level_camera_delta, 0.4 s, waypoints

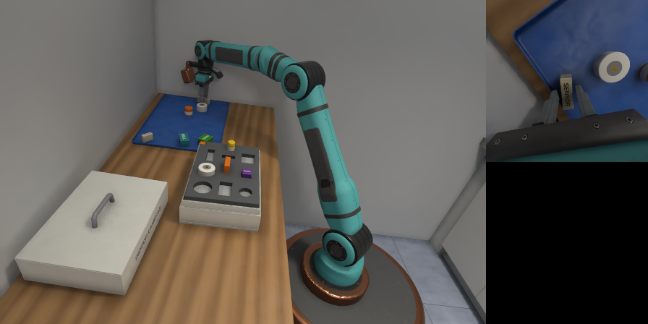R -124 587 1415, 0 100 0, -32 0 -95, 33. Base. Camera 1442, 7 55 83, 99 -12 0

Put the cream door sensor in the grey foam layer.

R500501500501499500482 B500500500
